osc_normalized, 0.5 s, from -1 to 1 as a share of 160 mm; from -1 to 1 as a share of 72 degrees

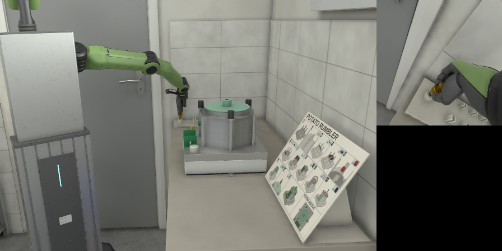R 251 -790 837, 7 -5 -100, 85 -52 9, 22, tips 16 27 124, 24 64 126, 6 64 126, -10 42 57. Base. Camera -1410 222 1360, 80 -52 -30, -54 -84 -2

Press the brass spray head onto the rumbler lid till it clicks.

[-0.002, -0.003, 0.071, -0.001, 0.000, 0.053, 0.85, 0.000, 0.000, 0.000, 0.000, 0.000, 0.000, 0.000, 0.000, 0.000, 0.000, 0.000, 0.000, 0.000, 0.000, 0.000]
